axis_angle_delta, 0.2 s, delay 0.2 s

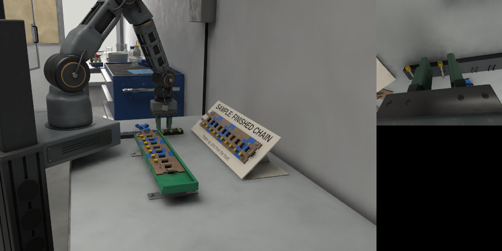R 418 -83 49, 0 0 -100, -83 56 0, 30. Base. Camera -567 -982 459, 75 59 -29, 62 -78 2

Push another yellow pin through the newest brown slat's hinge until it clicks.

position: 0.1 0.0 -1.6; rotation: 0.99 -0.03 -0.10 0.5; gripper: 2.2
base: 0.0 0.0 0.0
